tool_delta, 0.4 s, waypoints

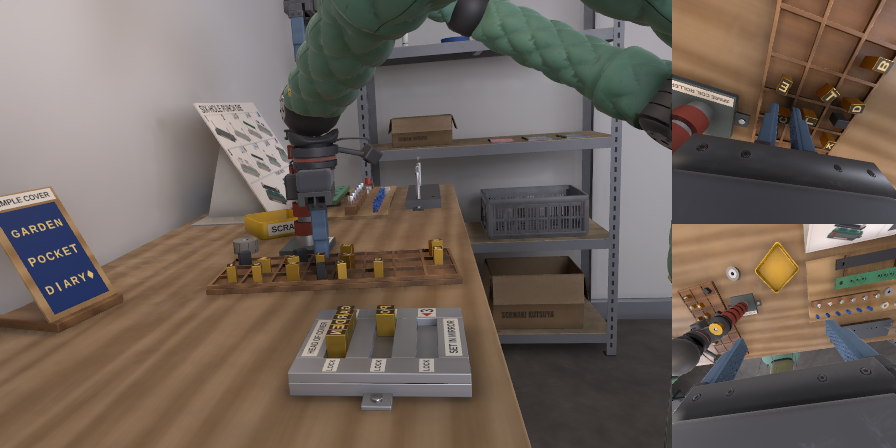R -50 -95 1104, 0 100 0, 10 0 100, 110. L -36 203 828, 0 100 0, -4 0 -100, 17. Camera 234, -1 20 98, 100 7 0

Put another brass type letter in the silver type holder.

R500500500500500500500 L503515454500500501483
